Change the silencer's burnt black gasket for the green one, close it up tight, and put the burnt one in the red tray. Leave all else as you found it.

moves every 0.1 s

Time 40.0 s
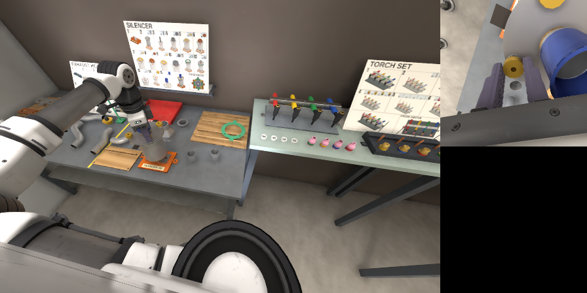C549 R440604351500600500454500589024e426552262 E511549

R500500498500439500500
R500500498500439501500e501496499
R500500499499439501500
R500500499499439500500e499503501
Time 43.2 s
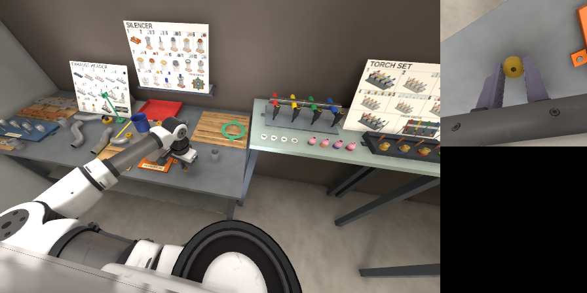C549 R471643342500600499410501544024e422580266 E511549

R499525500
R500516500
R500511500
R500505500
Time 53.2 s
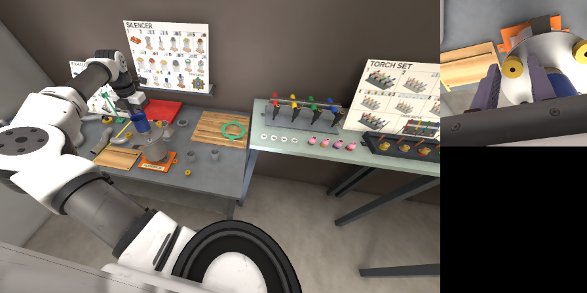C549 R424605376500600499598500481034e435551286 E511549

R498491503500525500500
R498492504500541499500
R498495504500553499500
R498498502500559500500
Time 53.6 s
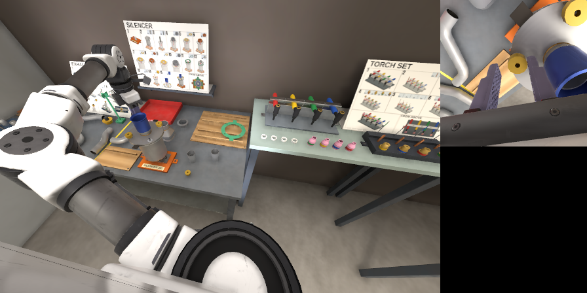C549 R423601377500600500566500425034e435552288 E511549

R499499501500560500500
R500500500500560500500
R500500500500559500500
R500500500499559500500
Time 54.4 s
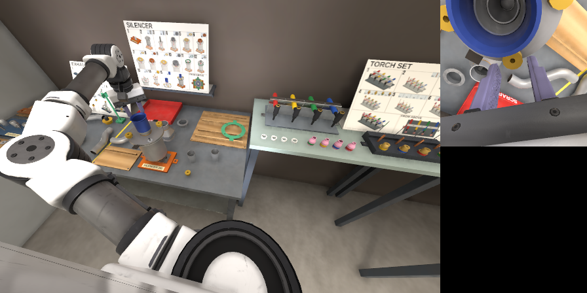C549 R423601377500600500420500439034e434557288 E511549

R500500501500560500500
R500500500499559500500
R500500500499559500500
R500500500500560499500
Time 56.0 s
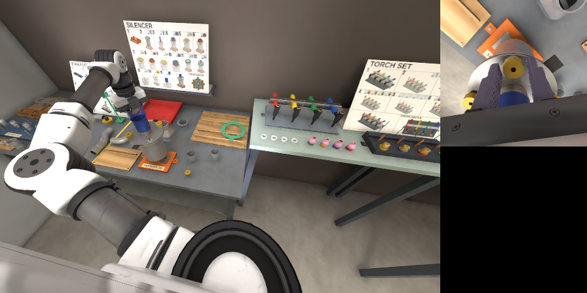C549 R423605376500600500565500576026e431563287 E511549

R500500500500500500500
hold
hold
hold
R500500500500488500500
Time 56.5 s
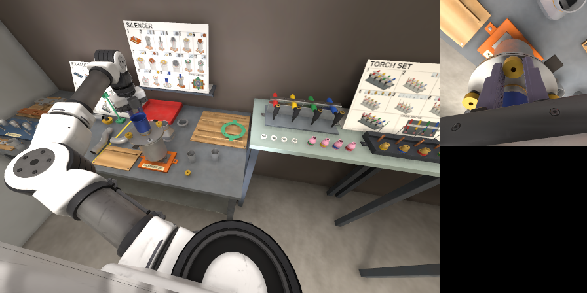C549 R423605376500600500564500577024e432563287 E511549

R500500500500474500500
R500500500500458500500
R500500500500447500500
R500500500501442501500
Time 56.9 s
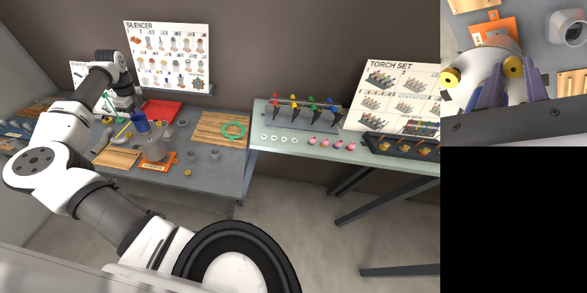C549 R423605376500600500516500599024e432562287 E511549

R500500499501440501500
R500500499500440500500
R500500499500440500500e500500499
R500500499500440501500
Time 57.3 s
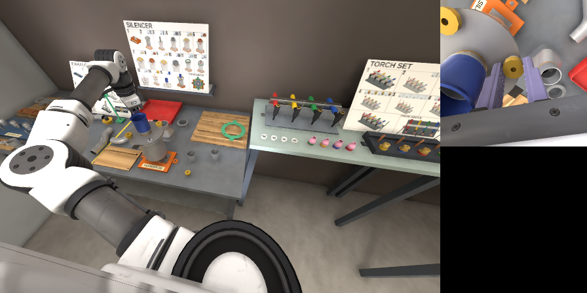C549 R423605376500600500434500575024e432561287 E511549

R500500499500440501500
R500500498500440501500
R500500498500441501500
R501500498500441501500
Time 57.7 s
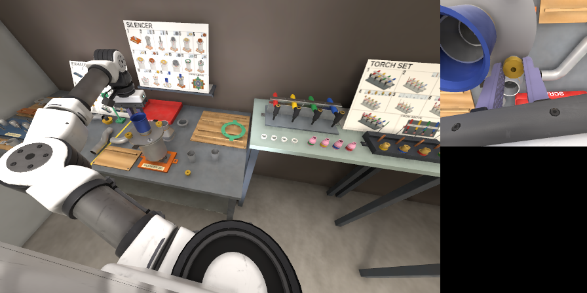C549 R423604376500600500401500488024e432560287 E511549

R501500498500440501500
R501500498500440501500
R501500498500440501500
R501500498500440500500
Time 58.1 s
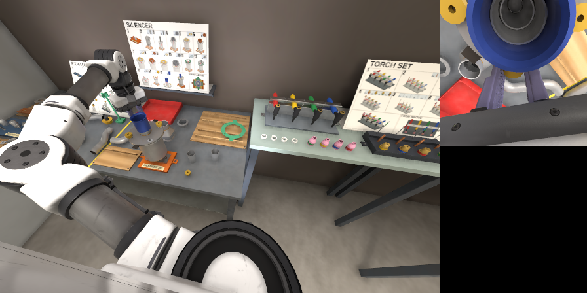C549 R423604376500600501437500422024e433557286 E511549

R502500498499440500500
R502500499499441500500
R502500499500441500500
R502500499500440500500
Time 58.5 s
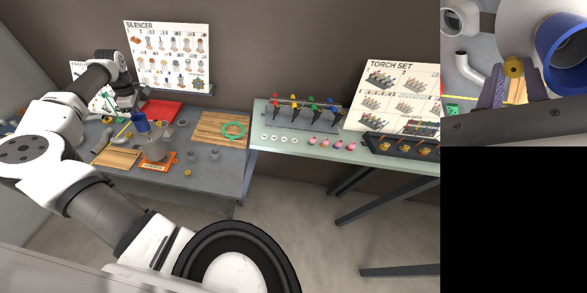C549 R423604376500600500530500405024e433555286 E511549

R502500499500440500500
R502500499500441500500
R501500500500443500500e501497500
R501500500500452500500
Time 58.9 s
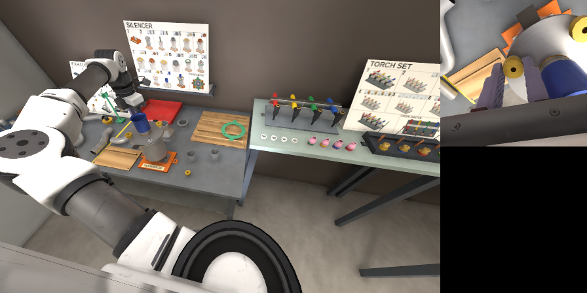C549 R423605376500600500591500459024e434552286 E511549

R501500500500465500510
R501500500500481500500
hold
hold
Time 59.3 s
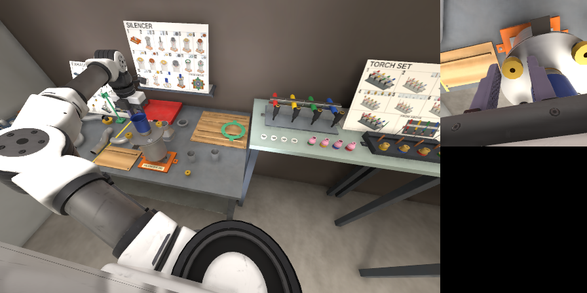C549 R424605376500600500598500482034e434552286 E511549

R500499500500502501500
R499495501500512500500
R498491502500525500500
R498492503500541500500
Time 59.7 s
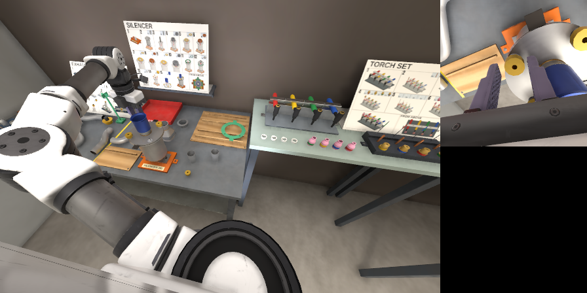C549 R423603376500600500593500465034e435551287 E511549

R498495504500553500500
R499497503500559499500
R499499501500560500500
R500500500500560500500
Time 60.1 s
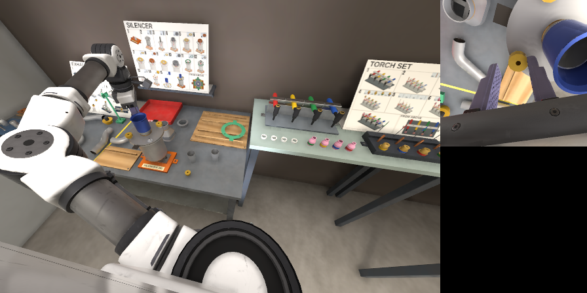C549 R423601377500600500538500408034e435554288 E511549

R500500500499560500500
R500500500499559500500
R500500500500559499500
R500500500500560499500
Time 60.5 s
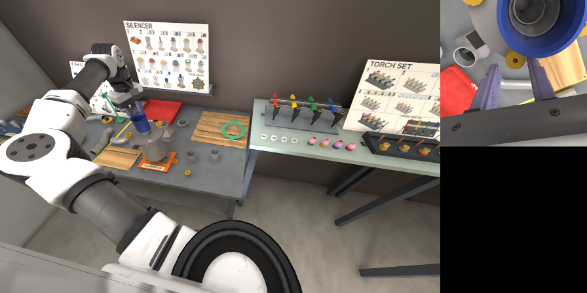C549 R423601377500600500444500417034e434556289 E511549

R500500500500560500500
R500500500500560500500
R500500500500560500500
R500500500499559500500
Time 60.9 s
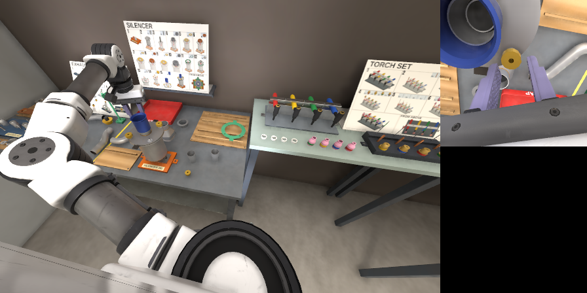C549 R423601377500600500402500479034e433558289 E511549

R500501500499559500500
R500500500499560499500
R500500500500560499500
R500500500500560499500
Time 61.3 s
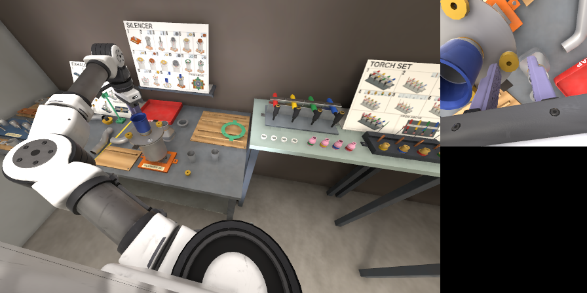C549 R423601377500600500421500561034e433559289 E511549

R500500500500560500500
R500500500500559500500
R500500500499559500500
R501502499499560500500
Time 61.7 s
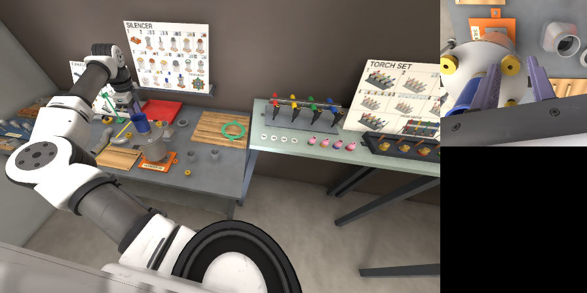C549 R423601377500600500507500600034e433561289 E511549

R502504497500558500500
R502507496500547500500
R502509497499534500465
R502507499499519500500
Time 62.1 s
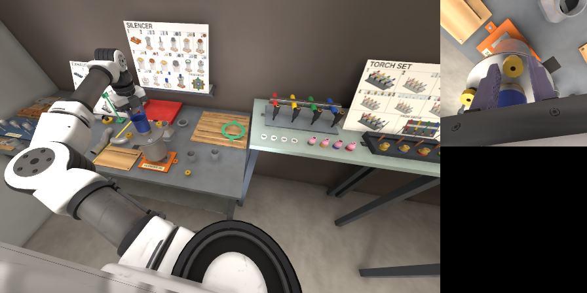C549 R424604376499600500564501577034e432563288 E511549

hold
hold
hold
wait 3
R500500500500488499500
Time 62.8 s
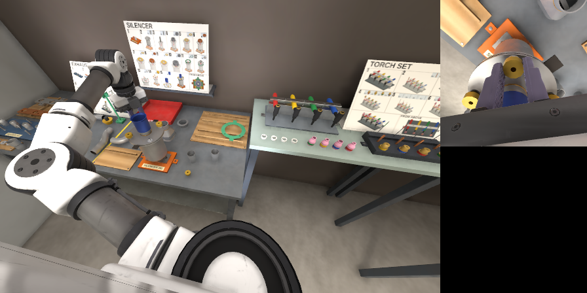C549 R424605376499600499565501576024e432563288 E511549

R500500500501474500500
R500500500501459500500
R500500500501447500500
R500500500501442500500
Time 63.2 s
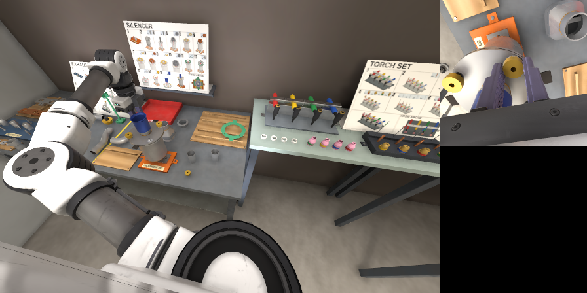C549 R424605376500600500526500597024e432562287 E511549

R500500499501441500500
R500500499501440500500
R500500499501440500500e499500499
R500500499500440500500
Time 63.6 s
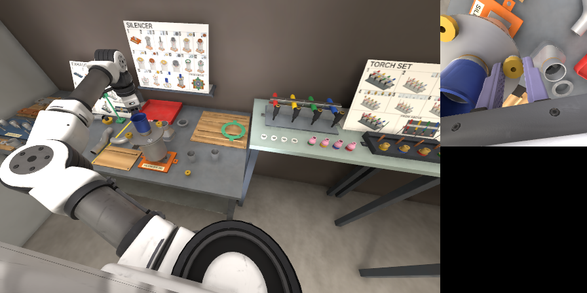C549 R424605376500600500443500582024e432561287 E511549

R500500499500440501500
R500500498500440501500
R500500498500440501500
R501500498500440501500
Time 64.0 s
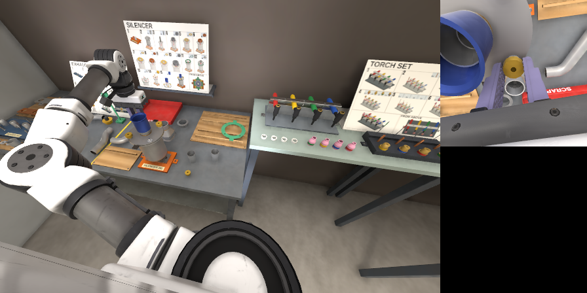C549 R423604376500600500400500498024e432560287 E511549

R501500498500440501500
R501500498500440501500
R501500498500441500500
R501500498499441500500
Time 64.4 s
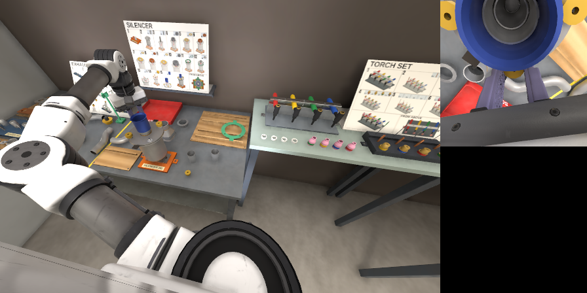C549 R423604376500600501437500422024e432558286 E511549

R501500499499440500500
R502500499500440500500
R502500499500440500500
R502500499500440500500
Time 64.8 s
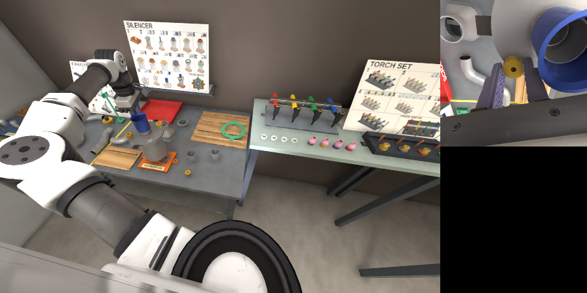C549 R423604376500600500509500400024e433555286 E511549

R501500499500441500500
R501500499500441500500
R501500499500442500500
R501500499500452500500e501497499
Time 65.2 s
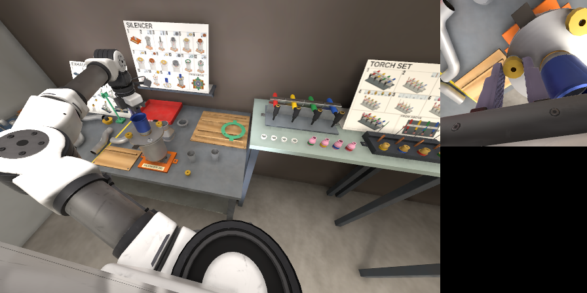C549 R423604376500600500587500451024e434552286 E511549

R501500500500465501510
R501500500500481501500
hold
hold
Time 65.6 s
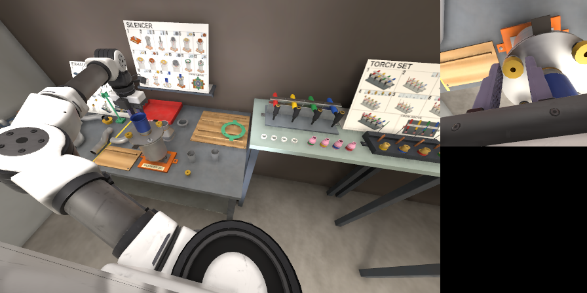C549 R424604376500600500598500482034e435551286 E511549

R500499500500502500500
R499495501500512500500
R498491502500525500500
R497492503500541500500
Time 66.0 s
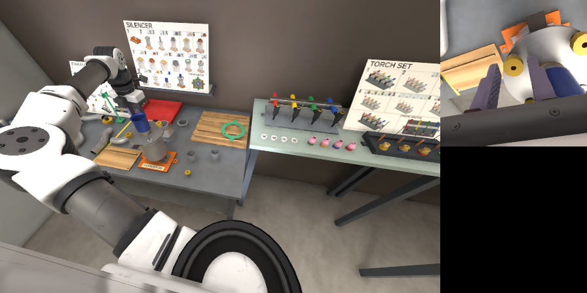C549 R424603376500600500595500470034e435551287 E511549

R498495504500553499500
R499498503500559499500
R499499501500560500500
R500500500500560500500
